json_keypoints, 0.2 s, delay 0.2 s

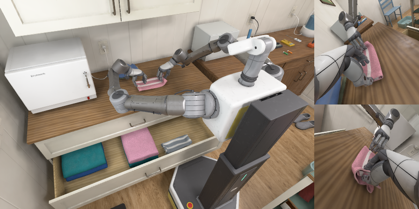R 686 85 478, 1 19 -98, 3 98 19, 6, tips 17 38 134, 25 60 135, 6 61 135, -11 55 131. L 675 273 501, 1 -14 -99, -10 98 -14, 49, tips 13 -18 134, 25 -83 135, 7 -83 135, -11 -84 131. Base. Camera -358 633 1375, 63 -31 -71, -42 -91 3
{"right": {"points": [684.3, 62.7, 595.8, 685.6, 72.8, 475.6, 686.5, 98.2, 480.5], "thumb": [16.6, 38.4, 134.0], "index": [24.8, 59.8, 135.5], "middle": [6.3, 61.2, 135.4], "ring": [-11.5, 54.6, 131.4]}, "left": {"points": [673.2, 290.6, 620.2, 671.0, 307.4, 496.5, 678.2, 239.5, 506.4], "thumb": [13.2, -18.1, 134.2], "index": [25.0, -83.3, 135.2], "middle": [6.6, -83.4, 135.4], "ring": [-11.3, -83.9, 131.0]}, "base": [0.0, 0.0, 0.000]}

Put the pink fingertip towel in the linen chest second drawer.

{"right": {"points": [684.8, 50.3, 594.2, 685.8, 63.1, 474.5, 686.5, 82.7, 478.3], "thumb": [17.4, 51.2, 130.1], "index": [23.7, 51.4, 132.2], "middle": [5.8, 56.1, 133.3], "ring": [-11.5, 54.2, 131.2]}, "left": {"points": [683.7, 287.3, 612.8, 682.0, 304.4, 489.1, 689.3, 236.4, 498.9], "thumb": [13.4, -17.9, 134.2], "index": [25.1, -82.8, 135.3], "middle": [6.6, -83.5, 135.4], "ring": [-11.7, -83.7, 131.1]}, "base": [0.0, 0.1, 0.000]}
